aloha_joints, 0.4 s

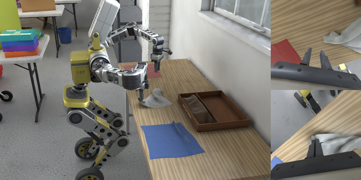R joints 118 67 -118 141 -85 80 -81, 283 -225 52, 0 1 -100, 47 88 0, 2. L joints 111 14 -102 86 111 -85 31, 447 15 127, 0 0 -100, -61 -79 0, 29. Torso joints 220. Base. Camera -43 -1627 866, 18 87 -47, 98 -20 0
[1.933, 0.246, -1.783, 1.500, 1.929, -1.484, 0.539, 0.27, 2.053, 1.162, -2.064, 2.460, -1.485, 1.394, -1.409, 0.02, 0.220, 0.000, 0.000, 0.000]

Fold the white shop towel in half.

[1.933, 0.250, -1.783, 1.504, 1.927, -1.483, 0.540, 0.27, 2.052, 1.153, -2.065, 2.461, -1.488, 1.396, -1.401, 0.00, 0.220, -0.031, 0.000, -0.042]
